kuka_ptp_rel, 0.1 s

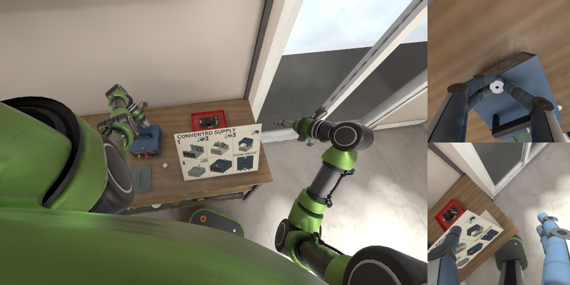R joints 4 5 131 45 -99 112, 522 -162 1239, 42 6 -91, -18 -97 -14, 126, tips 0 -75 146, 12 74 147, -12 74 147. L joints 46 41 33 21 -107 33, 479 585 966, 1 2 -100, -19 -98 -2, 11, tips 0 14 144, 12 -12 145, -12 -15 146. Torso joints 838. Base. Camera 93 21 1824, 43 15 -89, 33 -94 0

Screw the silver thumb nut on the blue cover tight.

L: PTP_REL {A1 -1.35, A2 -0.47, A3 0.98, A4 -7.31, A5 -0.58, A6 -10.83}
L: GRIP(0.4)
